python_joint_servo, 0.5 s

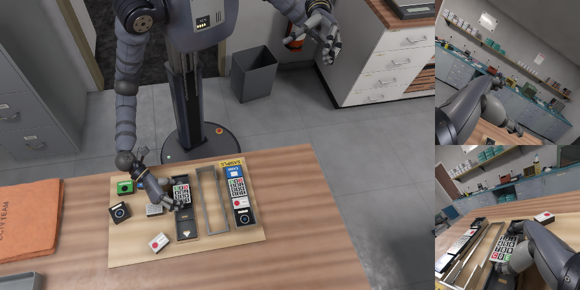R joints -13 14 26 90 82 -49 -12, 460 -337 57, 37 74 -56, 91 -40 8, 65, tips 15 5 125, 24 82 125, 6 88 125, -10 43 56, -22 42 51. L joints 45 36 -23 133 -134 57 -86, 498 50 553, 21 -95 -23, -96 -16 -24, 96, tips 15 12 123, 21 -106 124, 4 -106 125, -13 -107 122, -28 -104 102. Torso joints 859. Camera 871 -458 1011, -45 30 -84, 54 84 1
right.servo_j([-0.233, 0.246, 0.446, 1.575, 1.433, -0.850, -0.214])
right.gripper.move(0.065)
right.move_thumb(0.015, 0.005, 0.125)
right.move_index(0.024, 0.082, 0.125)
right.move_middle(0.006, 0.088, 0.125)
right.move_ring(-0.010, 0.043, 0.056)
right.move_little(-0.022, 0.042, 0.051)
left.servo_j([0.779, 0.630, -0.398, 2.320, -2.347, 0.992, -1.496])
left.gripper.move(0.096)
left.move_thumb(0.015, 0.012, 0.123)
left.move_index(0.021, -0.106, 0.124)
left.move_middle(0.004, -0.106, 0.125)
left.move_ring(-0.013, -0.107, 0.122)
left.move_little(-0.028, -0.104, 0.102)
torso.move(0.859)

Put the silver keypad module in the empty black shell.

right.servo_j([-0.224, 0.240, 0.444, 1.544, 1.446, -0.849, -0.248])
right.gripper.move(0.050)
right.move_thumb(0.015, 0.018, 0.124)
right.move_index(0.024, 0.081, 0.125)
right.move_middle(0.006, 0.079, 0.124)
left.servo_j([0.780, 0.629, -0.399, 2.318, -2.347, 0.992, -1.496])
